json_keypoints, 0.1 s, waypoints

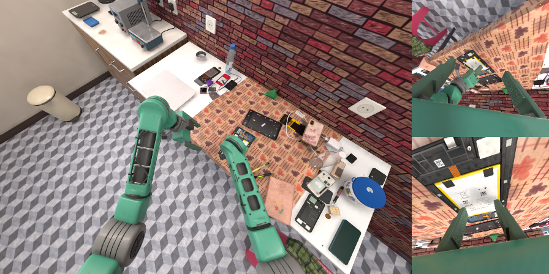R 544 -126 22, 43 -24 -87, 48 88 0, 56. L 497 79 162, 10 -49 -86, 98 20 0, 104. Base. Head 8 67. Camera 258 8 728, 39 6 -92, 14 -99 0
{"right": {"points": [492.1, -97.9, 126.6, 525.6, -159.8, 22.2, 562.3, -93.1, 22.2]}, "left": {"points": [485.7, 137.7, 266.0, 558.1, 90.7, 162.0, 436.4, 66.5, 162.3]}, "base": [0.0, 0.0, 0.000], "head": [0.141, 1.162]}

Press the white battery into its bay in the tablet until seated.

{"right": {"points": [488.8, -98.4, 114.0, 522.3, -160.3, 9.6, 559.0, -93.5, 9.6]}, "left": {"points": [485.1, 137.3, 266.1, 557.6, 91.7, 161.7, 436.3, 65.6, 162.5]}, "base": [0.1, 0.2, 0.000]}
